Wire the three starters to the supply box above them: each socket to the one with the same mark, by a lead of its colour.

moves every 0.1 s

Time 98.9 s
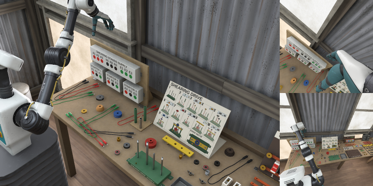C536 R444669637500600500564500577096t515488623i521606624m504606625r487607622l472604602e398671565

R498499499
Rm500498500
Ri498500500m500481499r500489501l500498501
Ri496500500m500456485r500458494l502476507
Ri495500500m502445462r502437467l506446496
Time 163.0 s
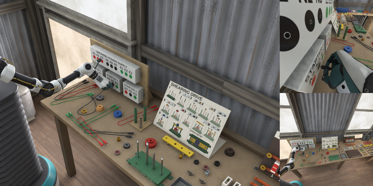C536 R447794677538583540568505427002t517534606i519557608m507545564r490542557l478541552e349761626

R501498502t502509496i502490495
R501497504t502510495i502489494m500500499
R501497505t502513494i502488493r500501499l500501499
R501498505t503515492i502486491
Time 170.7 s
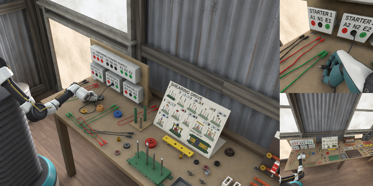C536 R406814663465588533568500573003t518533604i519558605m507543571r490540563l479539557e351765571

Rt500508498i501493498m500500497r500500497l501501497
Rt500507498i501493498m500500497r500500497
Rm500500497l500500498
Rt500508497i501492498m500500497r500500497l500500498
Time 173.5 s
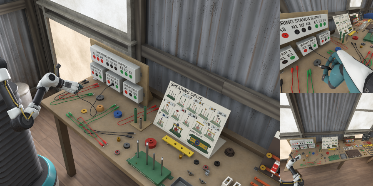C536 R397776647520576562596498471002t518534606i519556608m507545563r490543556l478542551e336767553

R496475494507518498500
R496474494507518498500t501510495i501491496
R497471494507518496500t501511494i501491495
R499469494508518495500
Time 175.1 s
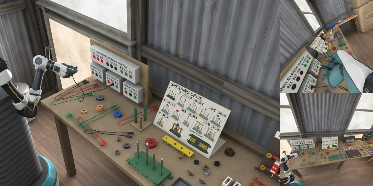C536 R401735639576541550555500416002t518534607i518557608m507545563r490543556l478542551e326781597

hold
R499499500
hold
hold
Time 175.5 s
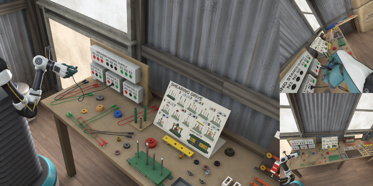C536 R401735638576541550555500416002t518534607i518557608m507545563r490543556l478542551e326781597

hold
hold
hold
R507499507499499502500
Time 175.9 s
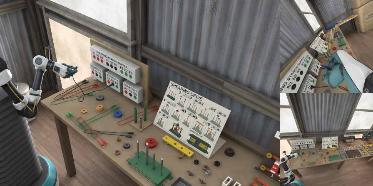C536 R401735638576541550555500417002t518534607i518557608m507545563r490543556l478542551e326781597

R516499513497498505500
R529500522494497508500
R537501528492496511500t500506497i501495497
R542504531491496513500
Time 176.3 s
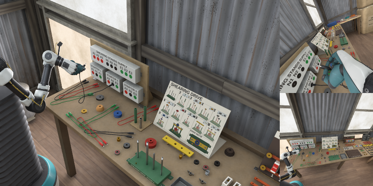C536 R414736648568554549559500419002t517534607i518557608m507545563r490543556l478542551e338775602

R541507531490496513500i501494497
R536512529490496514500t501507496i502493496
R529517526490496515500t501508496i502492496
R524523522491496515500t501509495i502491495
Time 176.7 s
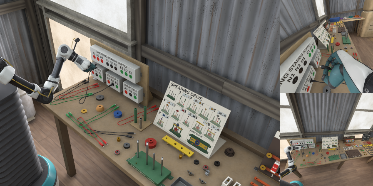C536 R428744659552573544563502422002t518534606i520556608m507545563r490543556l478542551e349766614

R521526521491496515500t501510495
R520525520492496514500t501511495i501490495
R521523522492497512500
R522517523495498508500
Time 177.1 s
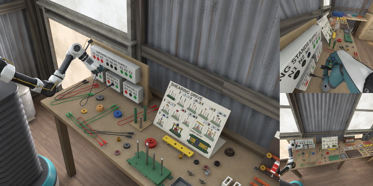C536 R437755667535586536566505425002t518534607i521556608m507545563r490543556l478542551e353759623

R521509523497499504500
R518503520499499501500
R515500517
R508499510
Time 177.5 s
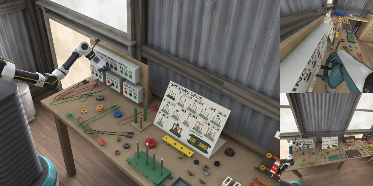C536 R444757675532588535566506425002t518534607i521556608m507545563r490543556l478542551e355752631

Rt501508496i499493496m500500499
Rt501505497i499496497
hold
hold
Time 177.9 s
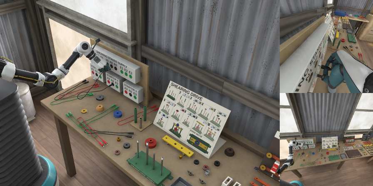C536 R444758675533588535566506425002t518534607i519556608m507545562r490543556l478542551e355751632

hold
hold
hold
hold
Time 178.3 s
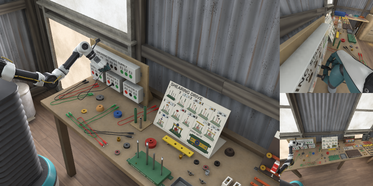C536 R444758675533588535566505425002t518534607i519557608m507545562r490543556l478542551e355751632

hold
hold
hold
hold
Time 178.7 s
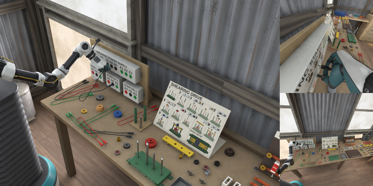C536 R444758675533588535566505425002t518534607i519557608m507545562r490543556l478542551e355751632

R501499500500502500500
R502500500500503499500
R502499501500503499500
R501499502
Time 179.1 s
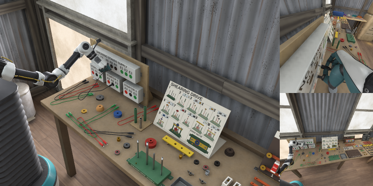C536 R445758675534587534564505423002t518534607i519557608m507545562r490543556l478542551e356750633

R501497502
R500497502
R500494502
R500493502
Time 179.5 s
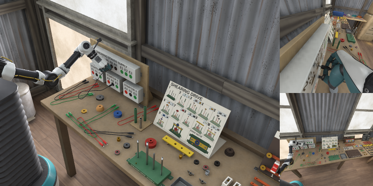C536 R446757676534587534564505423002t518534607i519557608m507545562r490543556l478542551e356749634

R500494501
Rm500500501
Rt501507497i501494497
Rt501508496i501493496
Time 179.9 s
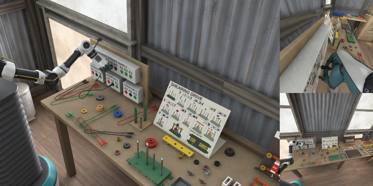C536 R446757677534587534564505423002t518534606i519557608m507545563r490543556l478542551e356748634

Rt501509496i501492496
Rt501510495i501491495
Rt502511495i502490495
R499498500t502514492i503487492
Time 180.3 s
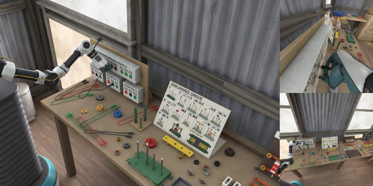C536 R446757677534587534564505423002t518534606i520557608m507545563r490543556l478542551e356748634

R501498501t503519489i503483489
R502498502t503520488i503482487
R502498503
R502498505t504521487i505481486
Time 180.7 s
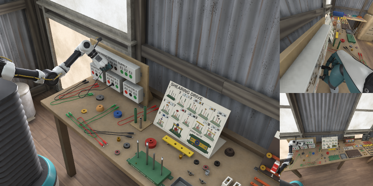C536 R447757677534587534564505423001t517535606i518557608m507545563r490543556l478542551e356747635

R502498505i504481486
R502498505
R502498506
R503498507
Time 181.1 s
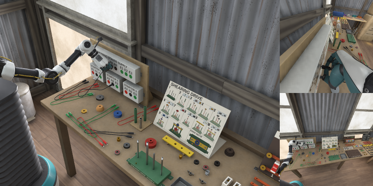C536 R448757678534588534564505423001t516535606i519557608m507545563r490543556l478542551e356746636

R503498508
R503498508t505519489i504480486
hold
hold
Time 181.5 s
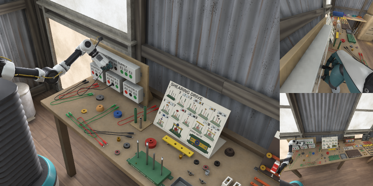C536 R448757679535587534564505423000t515536605i518557609m507545563r490543556l478542551e356745637

hold
hold
R501499506
R502499506t506521488i505478483
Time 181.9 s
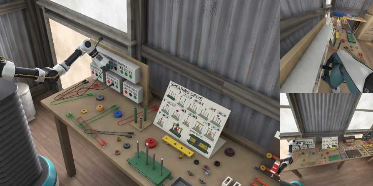C536 R448757679535587534564505423000t515536605i518557609m507545563r490543556l478542551e356744637

R502499507t506521487
R502499507i505478482
R502499507
hold
hold
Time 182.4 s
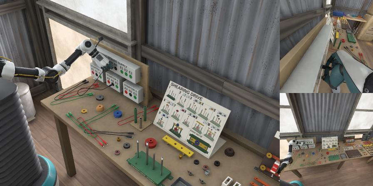C536 R449757680535587534563505423000t515536605i518557609m507545563r490543556l478542551e357744638

hold
hold
R500498503t507520489i505479484
R499498499t506516492i504482487m500500499
R498498498t506514493i504483488
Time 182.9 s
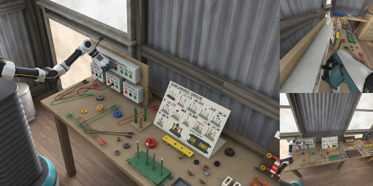C536 R449757680535587534564505423000t515536606i518557609m507545563r490543556l478542551e357745637

Rt504510495i502488492
Rt501504499i501496498m500500501
R498497500t498499500i498501500m500500501
R492496495t498497500i494503499
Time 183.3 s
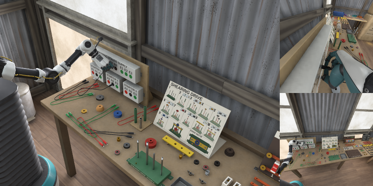C536 R448756679534587535564505423002t516535606i521558609m507545563r490543556l478542551e357745637

R485496486t500495501i498505500
R480497479t500496500i499504500
R478497475t500496500i498507500m500500502r500499502l500499501
R477499472t499487500i497516499m500499505r500497503
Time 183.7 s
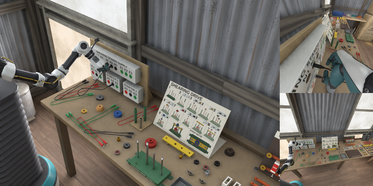C536 R442756672535587534564505423009t515530606i518564609m507545564r490542556l478541551e355753630

R477502469t498481509i497522509m500500506r500498506l501498505
R480507466500498501500t498482511i498517510m499500506r500499504l501499504
R486512463500497501500t499489508m499500505r500500503l501498504
R497519462501494501500t499495503m500499504r500500502l500500504
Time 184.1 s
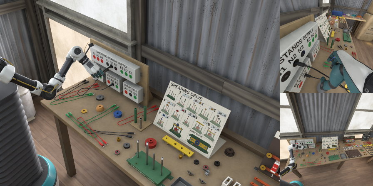C536 R434759659533587535566505425040t513510617i515585618m506544571r490540562l479539556e354762614

R507525461501492501500m500499503r500500502l500500504
R513530464501490502500t501499501r500500502
R514534468502490502500t502500500r500500502
R512539476502491502500r500500502
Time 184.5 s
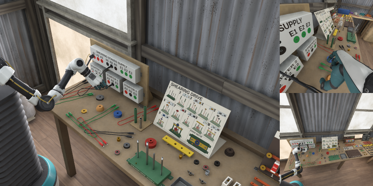C536 R438770646528587540573508432041t514508618i515585619m506543574r490540564l478539559e359762586

R508541483501492501500
R505544491501493501500
R503545496501494500500
R503542500501496500500
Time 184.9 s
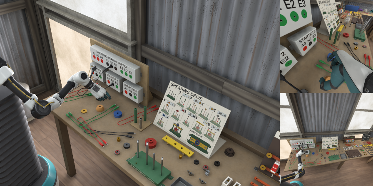C536 R442790640521587545581511442041t515509617i515585619m506543574r490540565l479539560e356762574

R503536502500497500500
R503530505
R502524506
R501514504
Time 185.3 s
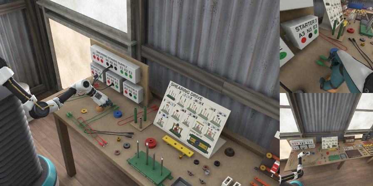C536 R443803641519587546582511444041t515509617i515585619m506543574r490540565l479539560e352766579

R500504501
hold
hold
R504500506
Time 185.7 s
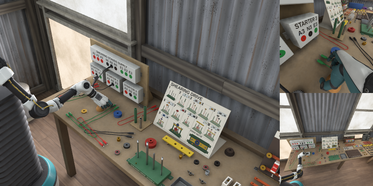C536 R443805641520587545582511444041t515509617i515585619m506543574r490540565l479539560e351767580

R508502512
R508505514
R506507511
R504508506
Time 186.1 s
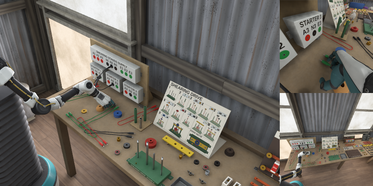C536 R447808646520587545582511444041t515509617i515585619m506543574r490540565l479539560e352768588

R501508503t500502497i500497496
R500506503t500503500i500497500
R499504503t500507500i500494500m500500498r500500498l500500498
R499503504501500501500t501511499i501490499m500500497r500500497l501500497
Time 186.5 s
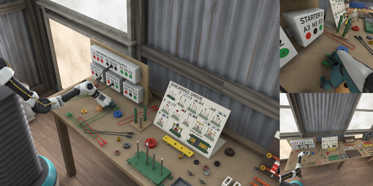C536 R448810647520587545582510444034t515513616i515581617m506543573r490540564l478539559e351768591

R499504504m500500497
R499504504t501508497i501491497m500500497r500500497l501501497
R499503503501501501500t500502498i500498499m500500497r500500497
R499502501t500503498i500498499m500500497l500500498
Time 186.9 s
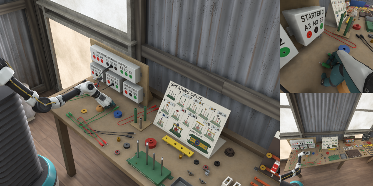C536 R448812649519586547582512443020t516522613i516571614m506543569r491540561l479540555e351768593

R499501500501500502500t500500499i500501500m500500497r500500497l500500498
R500501499t500501499i500499499m500500497l500500498
R500500499501500503500t500499499i500501499m500500497r499501497l500501498
R500500499t500501498i500499498m500500497l500501498
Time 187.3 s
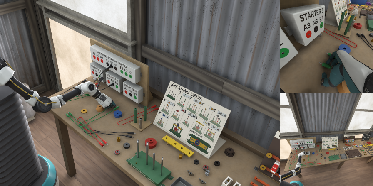C536 R448812649517586548581515444019t516523612i517570612m506544565r490541558l479541553e352767593

R500500498502500502500t501508491i501493492m500500497l500501498
R500499498t501504495i500496496m500500509r500500508l501498507
R500499499500500500500t501504497i500497498m500500511r500499509
R500499500497500496500t500498500i500498500m500500508r500500507l500499506
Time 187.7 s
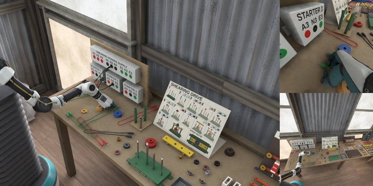C536 R449813648516586549581517444011t517528606i517566607m506543571r490540563l479539557e353767592

R500501500495500492500t501500500i500498500m500501503r500500503l500500502
R499503500493500490500t500502500
R499504499493500491500t500502499i500498499r500500499
R499502500496500494500t500502500i500499500r500501500
